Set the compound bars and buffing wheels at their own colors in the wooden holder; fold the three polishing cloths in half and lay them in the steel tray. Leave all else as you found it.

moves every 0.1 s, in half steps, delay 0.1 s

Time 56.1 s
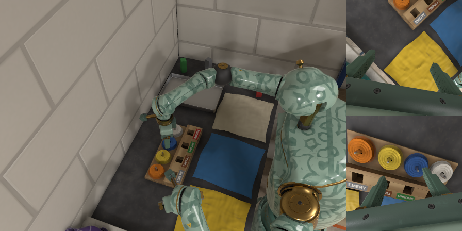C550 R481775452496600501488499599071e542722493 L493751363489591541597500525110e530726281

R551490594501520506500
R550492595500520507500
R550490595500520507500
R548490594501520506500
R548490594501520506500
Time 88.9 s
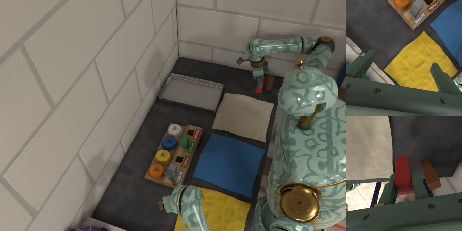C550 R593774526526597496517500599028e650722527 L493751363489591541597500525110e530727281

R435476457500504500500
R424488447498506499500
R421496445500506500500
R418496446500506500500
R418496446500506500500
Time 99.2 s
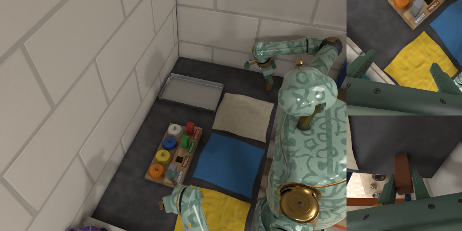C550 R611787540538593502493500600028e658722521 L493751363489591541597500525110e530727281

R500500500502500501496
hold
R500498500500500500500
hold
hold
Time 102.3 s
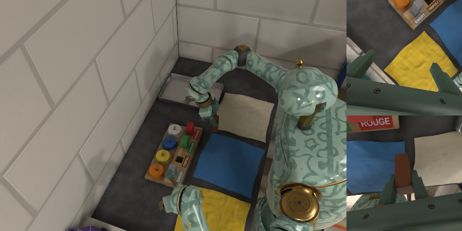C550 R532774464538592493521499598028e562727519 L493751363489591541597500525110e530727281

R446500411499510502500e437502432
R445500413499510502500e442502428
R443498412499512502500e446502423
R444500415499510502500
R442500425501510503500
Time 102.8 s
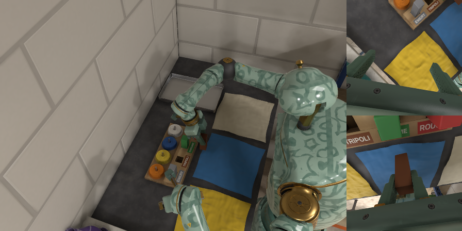C550 R516774437537592489530499595028e542728494 L493751363489591541597500525110e530727281

R435502450501508503500e468508428
R431502478e475512436
R432504501499502502500
R441504513499502502500
R453504517
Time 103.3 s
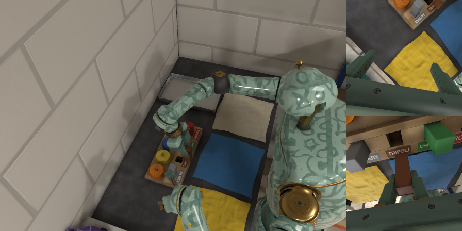C550 R499775428537592488534499594028e536729477 L493751363489591541597500525110e530727281

R465502513
R480500508
hold
hold
hold
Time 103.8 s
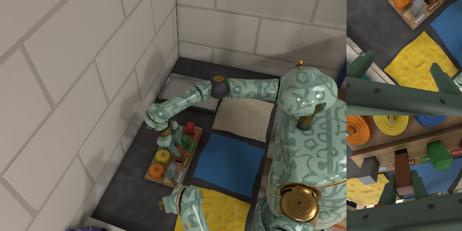C550 R493775430536592487535499594028e535728474 L493751363489591541597500525110e530727281

R501502503
R501504503
R499506502
R499510502
R500512500
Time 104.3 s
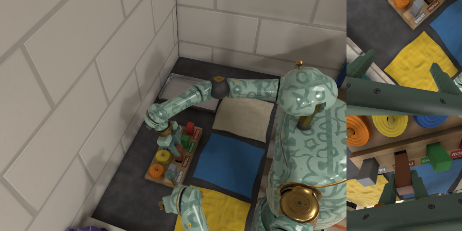C550 R492776431536592487535499594028e535729474 L493751363489591541597500525110e530727281

R503512499
R503514499
R502514501
R500514500
R500512500
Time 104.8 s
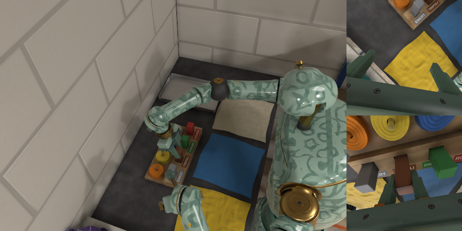C550 R493780431536592487535499594028e535732474 L493751363489591541597500525110e530727281

R502510501
R502508501
R502506501
hold
R502500501
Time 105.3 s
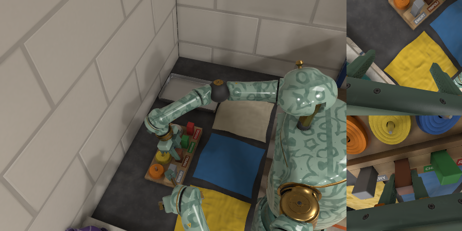C550 R493783431536592487535499594028e535733474 L493751363489591541597500525110e530727281

hold
hold
R502500501500500500517
hold
hold
hold
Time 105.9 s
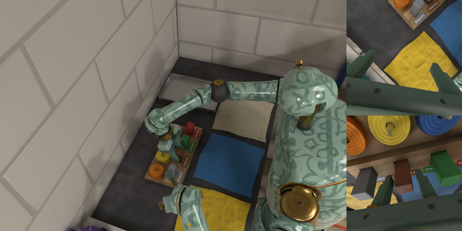C550 R493783431536592487535500594045e536734474 L493751363489591541597500525110e530727281

hold
hold
R501480498 L510500514500502500500
R502462501 L520502528500504500500
R504448505502498501500 L527504539500506500500
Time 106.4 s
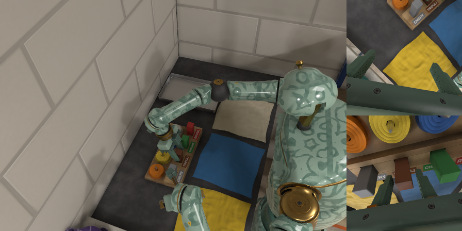C550 R493780431536592487535499594045e535731474 L495751366490591541597500524110e529727282

R510444514501496503500 L534506547500508500500
R526456534499488504500 L539506557500510500500
R543474558498480506500 L543506565500512500500
R552488573500476507500e534504590 L546506569500512500500
R558494579500474507500e541510590 L547508567500512500500
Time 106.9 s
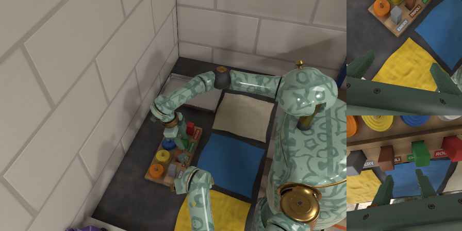C550 R499770440533594491524501597045e538726485 L504753380493591542599500516110e522728289

R558496579499472509500 L548508565500512500500
R558496582501472510500e553492583 L545506566500512500500
R559498580502472508500 L545506566500512500500
R559498580500472507500 L547508567500512500500
R558498579500472507500e567492569 L545508566500512500500
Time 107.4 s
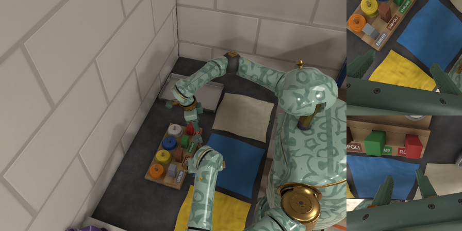C550 R515769461525597499499502600045e552726508 L516756398498591541600500505110e510728305

R557496581501472510500 L545506566500512500500
R558496579501472510500 L545506566500512500500
R558498579500472507500 L545508566500510500497
R558500575500472507500 L545510566500510500500
R557500569499470509503 L545512566500512500492e489510582
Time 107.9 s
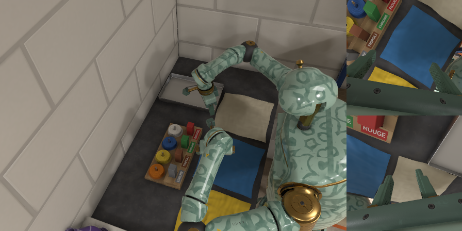C550 R531769484515599504471500596045e577727528 L528759418502591540600500493107e502727331

R559506559498468506500 L544516563501512498500e496516582
R562510551498468503500 L544522563501510498491e500518577
R561512545496468502500 L543524562502510501500e505518575
R562512544496468502500 L543524562502510501492e509520573
R562512544498468503500 L542524564500510500500e513522574
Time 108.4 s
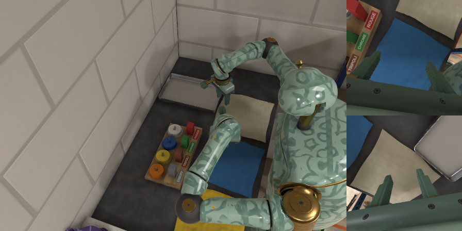C550 R546771497509599505446501584048e596730535 L539764434506591540599500484082e502730349

R561512543497468505500 L540526563500510500491
R561514543495466504500 L541526561501510498500
R561512543495466504500 L543524562503510499492
R560512540497466505500 L541524561502510501500
R560512540498466503500 L541524561500508500492
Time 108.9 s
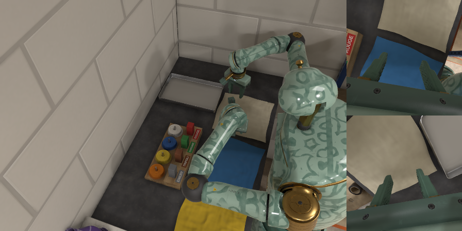C550 R564775510503600503421501561048e630722534 L551772453511591539596500473065e509737372

R558512539496468502500e586466471 L538524559500508500500e533526558
R552510537496472502503e578478470 L536522555502508501495
R544508532498476503500 L531520547503508499500
R538506525498480503500 L523514537503506499500
R528504519499484502500 L517510528500504500500
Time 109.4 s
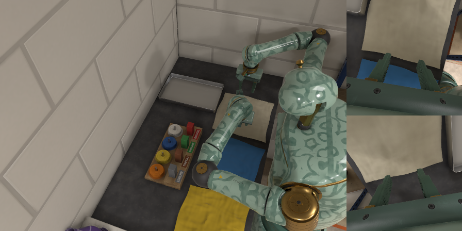C550 R577778519501600501409500541051e646716528 L560777466514591538594500467052e516741383

R520504513499488502500 L513508521
R512502508 L508504510500502500500
R503500502500498500500 L502500501502502501497
hold
hold
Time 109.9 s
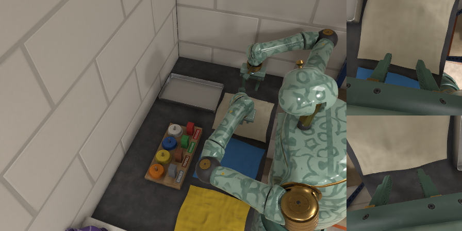C550 R580778522500600500406500534051e652714525 L562779470514591538594501465049e519742388

hold
hold
R501506498 L500506500
R501514498 L500514500
R502522497500502500500 L498522499
R502526497 L498526499500502500500
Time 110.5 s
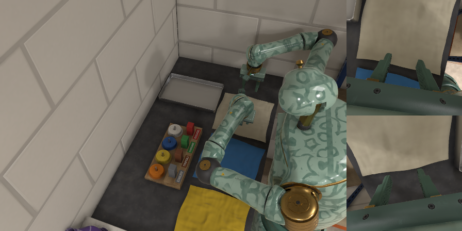C550 R581781521500600500406500535051e652715525 L562782470514591538594501465049e519744387

R502532497500504500500 L498530499
R502536497 L498534499500504500500
R502536497500502500500 L498536499
R503536495500502500500 L498536499500502500500
R502536497e497512505 L498534499
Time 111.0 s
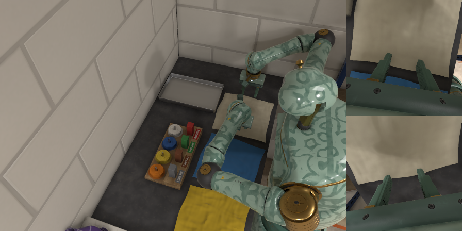C550 R581790521500600500407500537051e650715526 L561790470515591538593500462049e520749386

R501532498502502501500 L498532499
R501528498 L500528500
R501522498500500500500 L500522500
R501516498 L501516498
R501512498 L500512500
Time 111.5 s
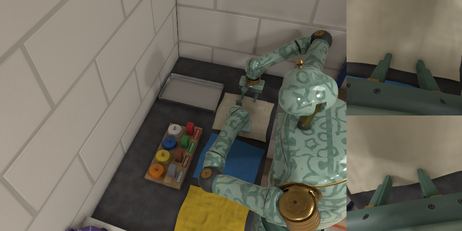C550 R581799520500600500407500538051e648718527 L561798470515591538592500462049e522755384

R502506501 L500506500
R502504501500500500497
hold
hold
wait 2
R500504500500500500495 L502500501500500500493
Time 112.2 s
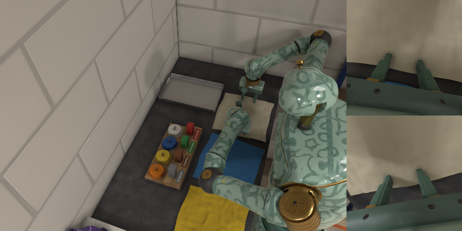C550 R581799520500600501407500538048e648718527 L561799470515591538592500462049e522755384

R500504500500500500490 L502502501500500500490
hold
L500500500
hold
hold
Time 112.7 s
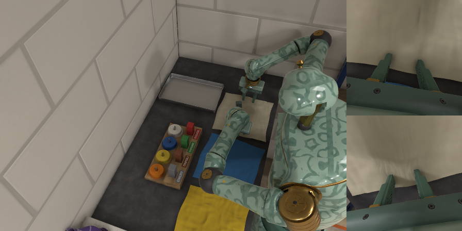C550 R581799520500600501407500538039e648718527 L561799470515591538592500462039e522755384

hold
R500504500499500502494 L500500500500500500493
hold
hold
R500504500500500500500
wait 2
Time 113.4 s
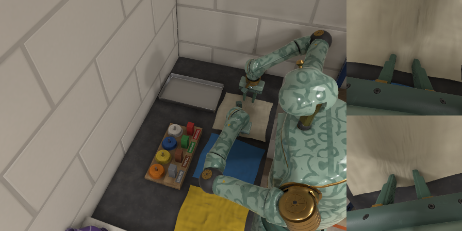C550 R581799520500600501407500538033e648718527 L561799470515591538592500462033e522755384

R500500500 L500500500500500500503
hold
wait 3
R500502500500500500495 L500502500500500500492
R500506500500500500490 L500504500500500500490
R500506500500500500490 L500504500500500500494
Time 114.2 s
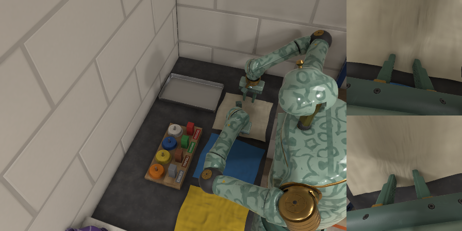C550 R581799520500600500407500538024e648717527 L561799470515591538592500462026e522755384

hold
R500506500500500500503
R500506500500500500497 L500504500500500500495
hold
hold
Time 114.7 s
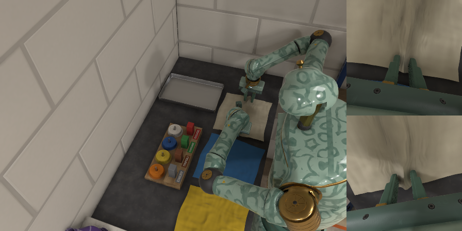C550 R581799520500600501407500538021e648717527 L561799470516591538592500462018e522755384

hold
R500506500499500502492 L500504500499500502495
hold
hold
R499506502500500500494 L499504502498500499493
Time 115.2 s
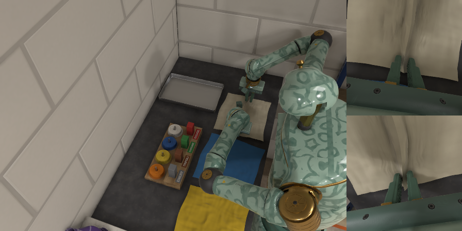C550 R582799520500600501407499538012e648717527 L561799470515591538592501462014e522755384

R499506502500500500494 L499504502498500499493
R499506502500500500495 L499504502500500500495
hold
hold
hold
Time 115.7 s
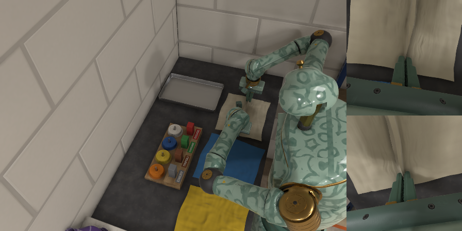C550 R582799520500600501407500538002e648717527 L561799470516591538592500462002e522755384

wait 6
R499494502 L497494501
R497482501497502501500 L497484501
R498470499 L498474499
R498462499500500500500 L499466497
R498458499 L499458497
R497456498 L498454496
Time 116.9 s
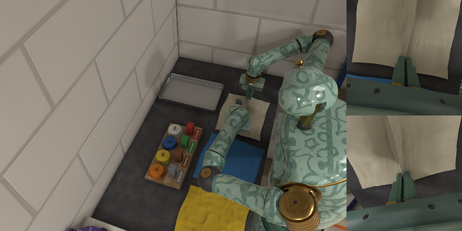C550 R581792520500600500408500538002e650716526 L561793470515591538592500462002e520751385

R497454498 L498452496
R498452499 L498452496
R498452499e505500496 L499452497
R498454499 L498454499
R497454498 L497454498
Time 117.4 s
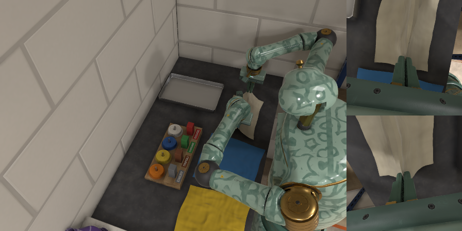C550 R580780520500600500408500538002e651714525 L560780469515591538592500462002e518742386

R497454498 L498452496
R498456499 L498454496500502500500
R498460499 L498460496
R498466499 L497466498
R498470499 L498470499
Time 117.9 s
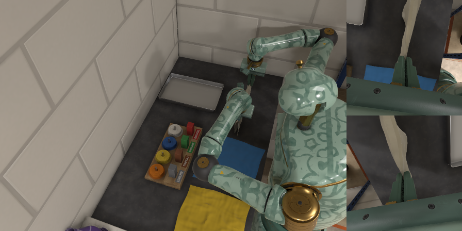C550 R579768519500600500408500538002e651712525 L559769469516591538592500461002e516734386

R500478500 L499476497
R501484498 L499484497
Re496506502
R500498500
hold
